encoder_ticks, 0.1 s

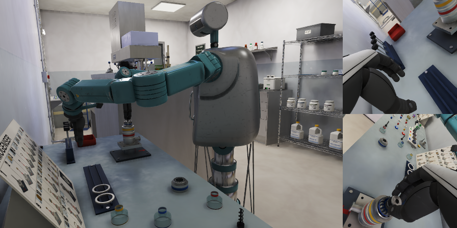R joints 85 -12 -75 48 104 -78 -63, 444 157 197, 2 0 -100, -49 87 0, 16, tips 16 31 125, 24 63 125, 6 62 126. L joints 57 71 -52 81 104 -62 -45, 498 432 152, 0 0 -100, -71 71 0, 52, tips 15 -13 125, 24 -80 126, 7 -80 126. Torso joints 364. Base. Camera -109 1109 393, 32 -93 -18, -95 -32 -3
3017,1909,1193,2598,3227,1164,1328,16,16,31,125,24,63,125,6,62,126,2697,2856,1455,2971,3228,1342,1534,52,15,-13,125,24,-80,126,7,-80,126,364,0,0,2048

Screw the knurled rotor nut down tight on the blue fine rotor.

3017,1911,1178,2597,3240,1174,1322,1,16,42,122,23,59,124,6,55,123,2697,2856,1455,2971,3227,1343,1534,52,15,-13,125,24,-81,126,7,-80,126,364,0,0,2048
